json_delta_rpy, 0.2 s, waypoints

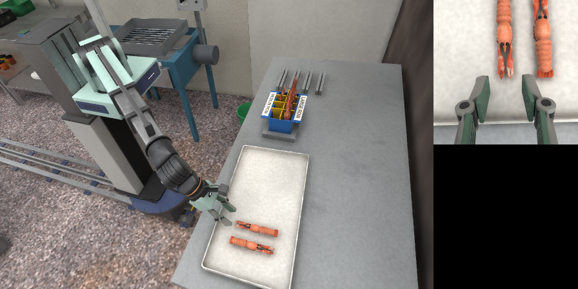R 717 -381 59, 58 3 -82, 5 -100 0, 36. Base. Camera 929 -712 799, -35 59 -73, 92 37 -15

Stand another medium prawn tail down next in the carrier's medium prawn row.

{"arm": {"position": {"x": 4.6, "y": -0.2, "z": -6.5}}}
